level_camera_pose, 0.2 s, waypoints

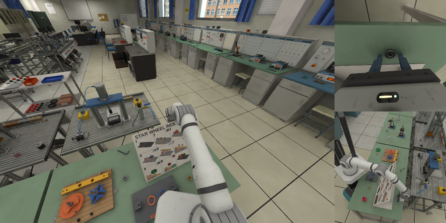R 58 814 643, 15 95 -26, 87 0 50, 46. Base. Camera 835, 0 65 76, 100 0 0
R515704411515595474587500550046 B500500500

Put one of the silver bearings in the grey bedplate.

R515704411515595474587500550008
